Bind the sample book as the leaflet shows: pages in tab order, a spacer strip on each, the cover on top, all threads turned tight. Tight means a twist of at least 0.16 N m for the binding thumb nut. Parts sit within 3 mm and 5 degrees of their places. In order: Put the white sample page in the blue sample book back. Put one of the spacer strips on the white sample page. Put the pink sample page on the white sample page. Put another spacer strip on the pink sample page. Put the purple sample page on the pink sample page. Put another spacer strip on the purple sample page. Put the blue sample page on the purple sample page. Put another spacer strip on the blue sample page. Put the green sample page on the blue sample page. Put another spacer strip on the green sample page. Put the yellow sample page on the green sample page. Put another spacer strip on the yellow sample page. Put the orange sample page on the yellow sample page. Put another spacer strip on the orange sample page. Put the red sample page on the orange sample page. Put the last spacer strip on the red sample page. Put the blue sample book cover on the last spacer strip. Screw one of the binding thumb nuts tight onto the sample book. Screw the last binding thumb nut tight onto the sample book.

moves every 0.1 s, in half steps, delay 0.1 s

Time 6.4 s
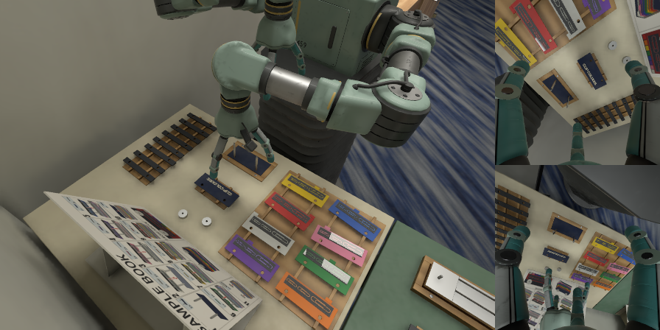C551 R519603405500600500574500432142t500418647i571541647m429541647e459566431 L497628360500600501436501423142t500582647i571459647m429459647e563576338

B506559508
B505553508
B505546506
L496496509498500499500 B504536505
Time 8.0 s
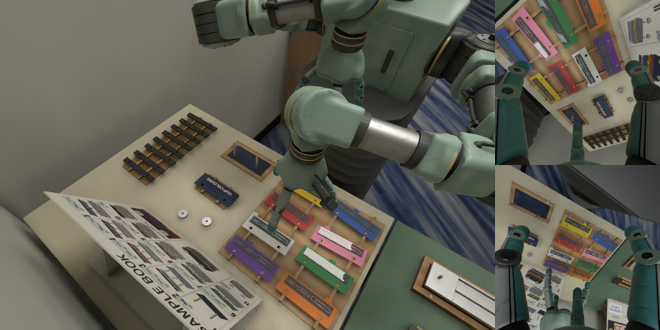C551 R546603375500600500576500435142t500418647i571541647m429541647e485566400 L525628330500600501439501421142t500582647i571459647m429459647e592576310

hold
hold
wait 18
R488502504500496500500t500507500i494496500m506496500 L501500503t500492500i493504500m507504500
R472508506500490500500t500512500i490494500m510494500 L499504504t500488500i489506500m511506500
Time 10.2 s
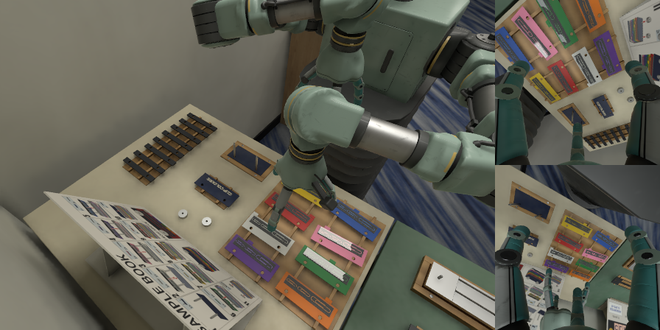C551 R545603375500600500576500435142t500420647i569540647m431540647e484566400 L525629330500600500439501421142t500580647i570460647m430460647e592576310

R451516509498484499500t500511500i490494500m510494500 L498506506t500489500i490506500m510506500
R433522512498480499500t500509499i491495499m509495499 L495508507t500491500i491505500m509505500
R419528513498476499500t500506500i491495500m509495500 L495510507t500494500i490506500m510506500
R412530515499472497500t500505500i490495500m510495500 L495514507t500495500i490506500m510506500
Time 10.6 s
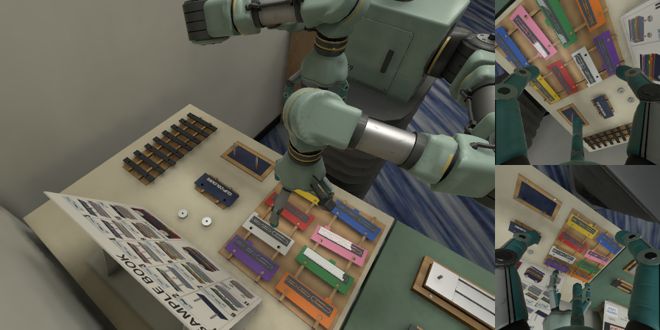C551 R537606376500600500582499443118t500432647i558533647m442533647e479567405 L525630331500600501439501421118t500568647i558466647m442466647e592577311

R411532514499470497500t500506500i490494500m510494500 L495516507501500498500t500495500i491505500m509505500
R409530513498470499500t500507500i490494500m510494500 L495518507t500493500i490506500m510506500
R409532511498470499500t500508500i490494500m510494500 L493518506t500492500i490506500m510506500
R409532511500472500500t500508500i490494499m510494499 L493520506t500492500i490506500m510506500
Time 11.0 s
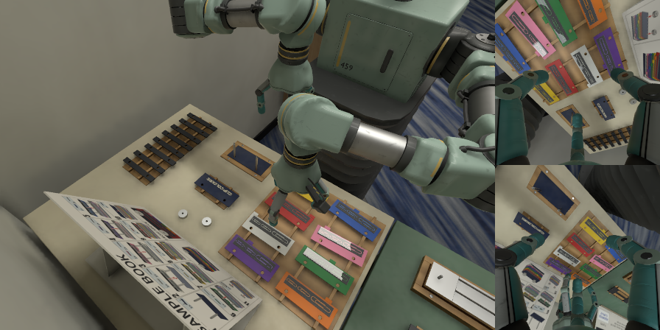C551 R521612378502600499591498458095t500440647i546527647m454527647e468570419 L523633331501600501439501421095t500560647i546473647m454473647e590579311

R409532511500472500500t500508500i490494495m510494495 L493522506502500501500t500492500i490506495m510506495
R409530513500472500500t500508500i490494491m510494491 L493524508t500492499i490506490m511506490
R409530511498470499500t500509500i488494487m511494487 L493526508t500491500i489506487m511506487
R409532511499470497500t500511495i490494490m510494490 L493526508501500498500t500489495i492505490m508505490
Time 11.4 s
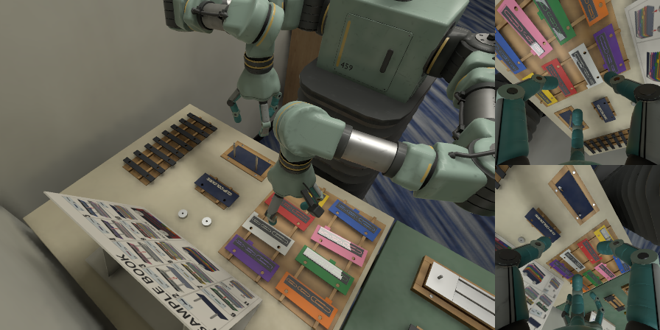C551 R505618380503600500597497474068t500450647i533519640m467519640e462572433 L522638332501600502439502421067t500550647i533481640m468481640e589582311

R409532511499470497500t500512491i491495494m510495494 L493528508t500488492i496502495m503502495
R409532511498470499500t500512488i493496498m508496498 L493528508t500488489i498501498m502501498
R411532512500470500500t500513491m505497500 L493528506t500489492
R411534512500470500500t500510494i497498500m503498500 L495528507502500501500t500495499i495503498m505502498
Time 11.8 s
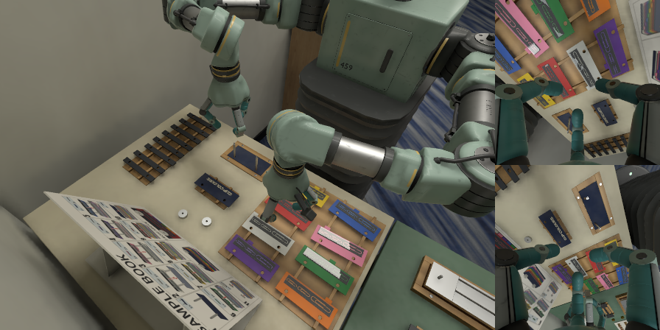C551 R486625382505600500600495495039t500467635i522513632m479513632e457575446 L520643334502600502439503421047t500533636i527485633m474485633e586586313

R411534512500470500500t500507497 L495528507t500504503i499500500m501500500
R411534512500470500500t500505499 L495528507t500501499
R412534510500470500500t500500502 L496528505501500498500t500497495
R412534510500470500500t500495502i496498498m504498498 L496528505t500497497i498501499m502501499
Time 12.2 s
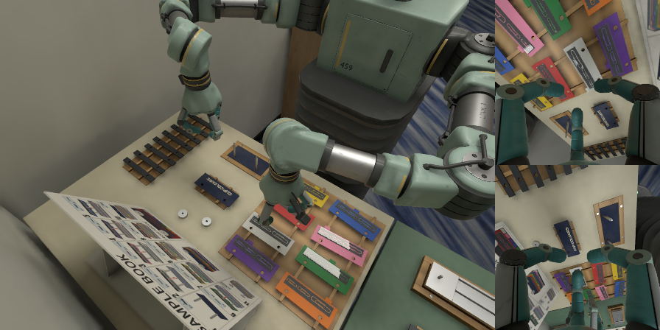C551 R473631383506600501599494511032t500475633i520512632m480512633e456576451 L519648335502600503439504421045t500534637i525485632m475485632e586588313

R412536510498470499500t500502499i499500500m500499500 L496530505t500499498i501500500m499500500
R412536510501470498500m499500500 L496528505t500500499i499501499m501501499
R412538510501470498500t500505499m498501501 L499528504502500501500t500499499i502499501m498499501
R414538511500468500500 L499528504
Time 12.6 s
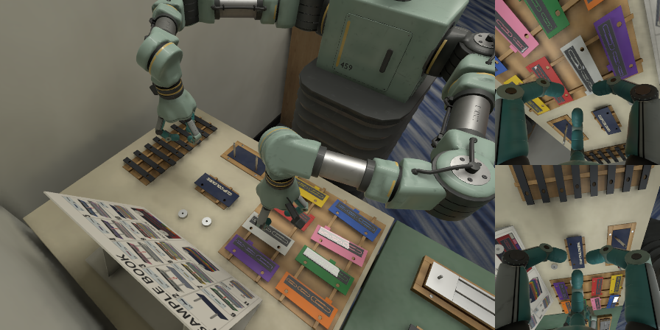C551 R455638385508600503595492530030t500476632i519511632m480511632e456578454 L517654335503600504439505421043t500531633i525486632m475486632e584593315

R415540509500468500500t500501500i501500500 L499528502503498499500
R416538510500468500500 L499524504
R416540510500468500500 L501522503
R416542510500468500500 L501522503
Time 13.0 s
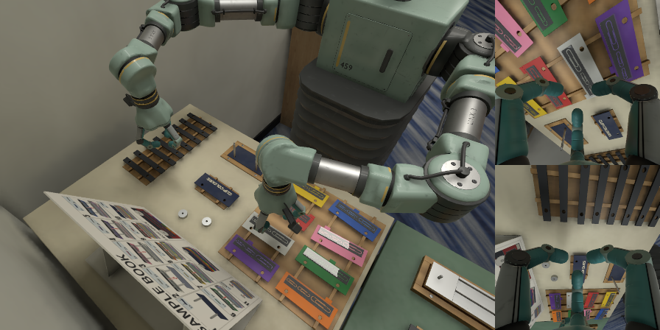C551 R441645386508600504588491546030t500477633i520511632m480511633e456580453 L517659336504600505439506421045t500531633i526485633m474485633e583595315

R418546511500468500500 L502520501
R421548509502468501500 L502516501
R425552509502466501500 L502514501
R430554509502466501500 L501512503
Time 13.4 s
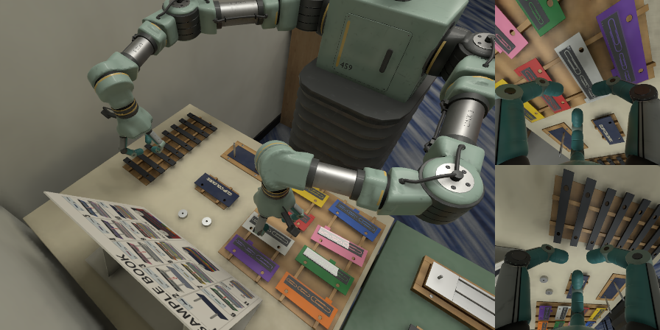C551 R426654388508599506578490562030t500477632i520511632m480511633e457584447 L517662336504600505440506421045t500531633i526485633m474485633e583598316

R445554508500470500500 L502510501
R461552506500474500500 L504508501501500498500
R480544503500480500500 L504506501
R493532502502486501500
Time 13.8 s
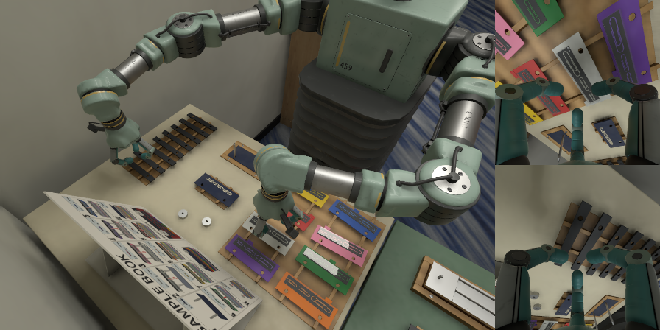C551 R416665389508599508564489576030t500477632i520511632m480511633e461592434 L516665336505600505439507421045t500531633i526485633m474485633e582599316

R501518503
hold
hold
R507496503499500502500
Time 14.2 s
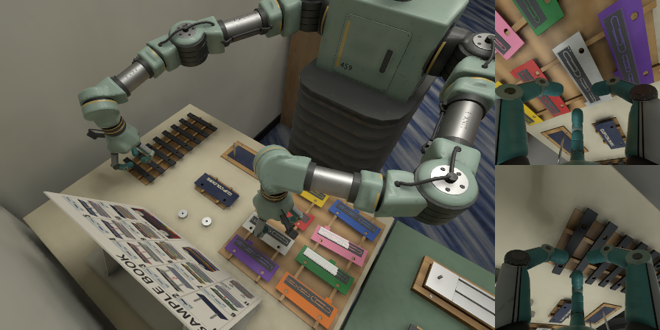C551 R415667389508599509562488578030t500477632i520511632m480511633e462594431 L516665336505600505440507421045t500531633i526485633m474485633e582599317

hold
hold
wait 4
L504498500
L505498498
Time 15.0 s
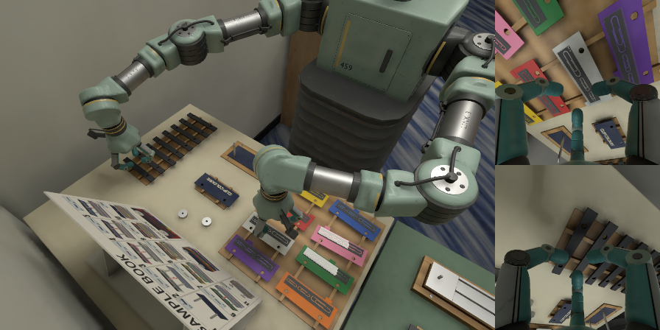C551 R415667389507599509562489578030t500477632i520511632m480511633e461594432 L516665336505600505440507421045t500531633i526485633m474485633e582599317

hold
hold
hold
R504508500 L502512501502500501500
R505522498497498501500 L502526501
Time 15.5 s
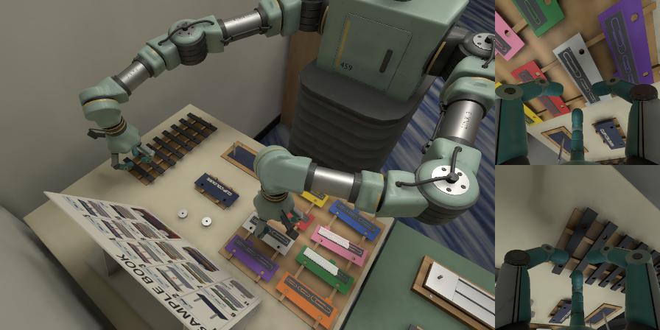C551 R415667389507599509562489578030t500477632i520511632m480511633e461594432 L517665336505600505440507421045t500531633i526485633m474485633e583599316

R506538496 L504538501
R507542498 L504542501
R508540501 L504538501499500502500
R507530503 L503532499
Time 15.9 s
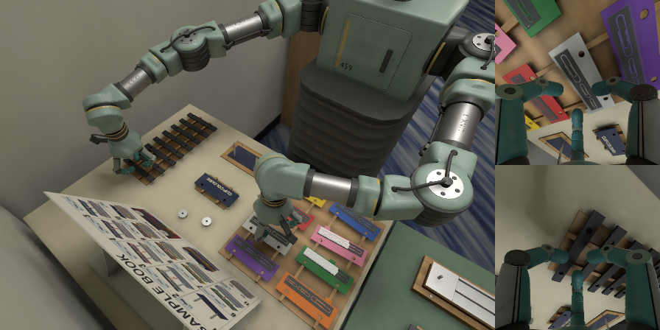C551 R415674388507599508562490578030t500477632i520511632m480511633e463599429 L517672336505600506439508421045t500531633i526485633m474485633e583604317

R507516503499498502500 L503518499
hold
Ri501500501
Rt500504500i498499501m502499501 Lt500494500i496502500m504502500
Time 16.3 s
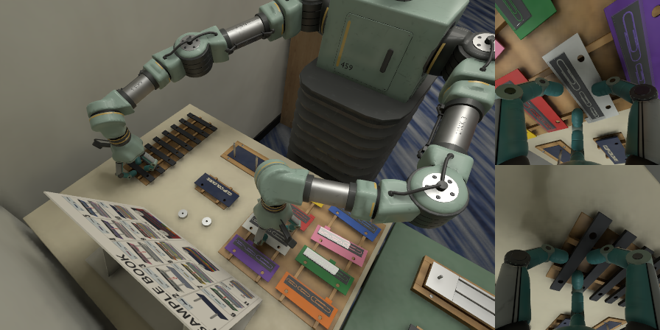C551 R415677388506600507561490579029t500477632i520511631m481511631e464600428 L517675336504600505439507421045t500530633i526485633m474485633e583606318

Rt500512500i491495501m509495501 Lt500487500i489506500m511506500
Li489506500m511506500
Rt500500499i494496501m506496501 Lt500490500i489507499m511507499
Rt500500497i500498498m500498498 Lt500502499i491507498m501503498
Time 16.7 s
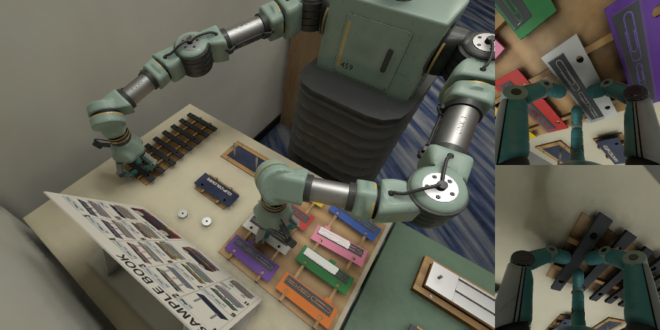C551 R415676388506600507561491579021t500482635i515511633m485511633e464600428 L517675336504600505439507421031t500523634i520486634m480487634e583606318

Rt500503495i499497495m502497496 Lt500500497i498505496m502505496
Rt500504497i500498497m500498497 Lt500498496i497506495m504506495
Rt500506498i498497498m502496498 Li500504497m503504497
Rm502496499
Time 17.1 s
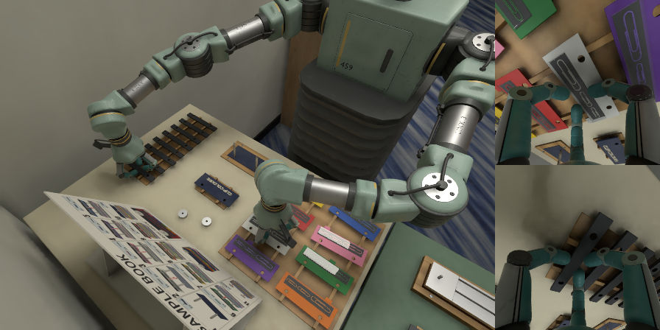C551 R415677388506600507561490579021t500480632i514510631m486511631e464601428 L517675336504600506439507421028t500525632i516488633m482488632e583606318

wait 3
Li500505498m502505498
hold
hold
Li497504497m504504497
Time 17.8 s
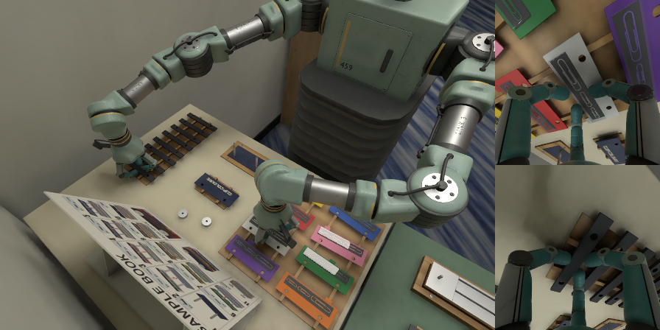C551 R415677388506600507561491579020t500481632i514511631m486511631e464600428 L517675336504600505439507421027t500525632i516489632m483489632e583606318

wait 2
L502480501
L503458503
L500424511
L500404522e491452494
L494402547499500502500
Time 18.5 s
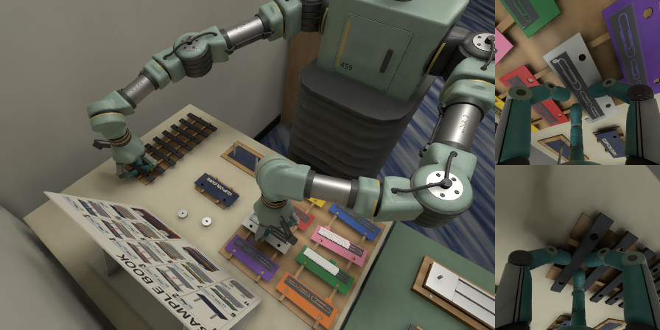C551 R415677388506600507561491579020t500481632i514511631m486511631e464600428 L517670336504600506440507421026t500525633i515489631m485489631e583602317

L492418574497500503500
L488446601495500502500
L487470620494500504500
L485488630494500504500
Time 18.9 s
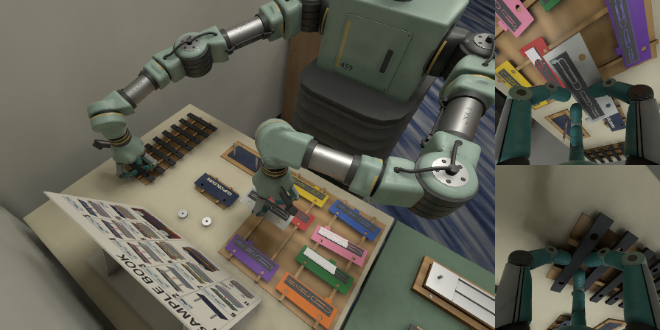C551 R415677388506600507561491579020t500481632i514511631m486511631e464600428 L515655347502600504439504421025t500526633i515489631m486489631e579595318

Ri499496500m502495499 L484496633494500504500
L484498633494500504500
L484498633496502505500
L485498634496502505500
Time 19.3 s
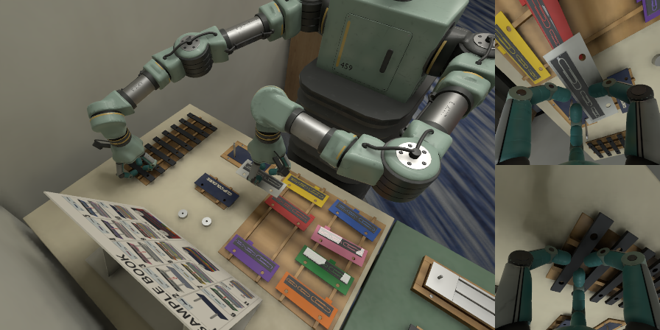C551 R415677388506600507561491579020t500481632i514511632m486511631e464600428 L512654369500600500439500420025t500526633i515489631m486489631e567596327

L486500632494502504500
L485502630494500504500
L485506619494500504500
L489514593
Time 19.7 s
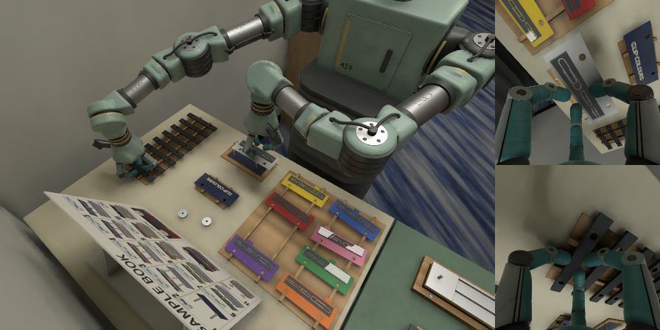C551 R415677388506600507561491579020t500481632i514511632m486511631e464600428 L508654392498600496439496421025t500526633i515489631m486489631e555597341

L495520561499500504500e476526549
L499516530
hold
hold
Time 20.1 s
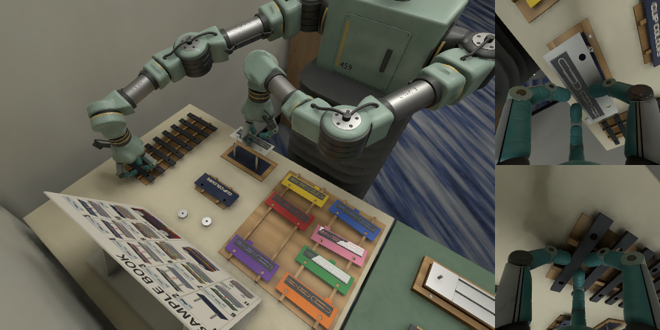C551 R415677388506600507561491579020t500481632i514511632m486511631e464600428 L506657405496600494439493421025t500526633i515489631m486489631e549600351

L502498501
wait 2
L498500495
L494502489
L491504484
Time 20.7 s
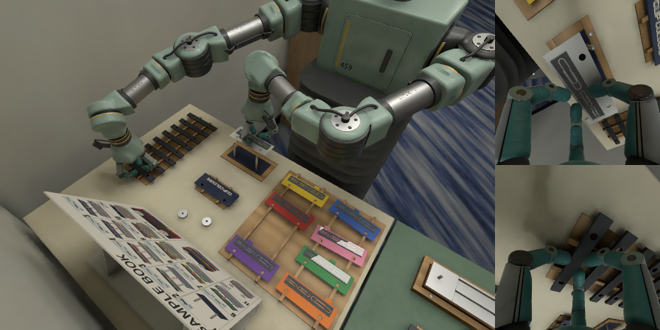C551 R415677388506600507561491579020t500481632i514511632m486510631e464600428 L506658405496600495439493421025t500526633i515489631m486489631e549600351

L491504484
L493504486
L496504490
L498504495
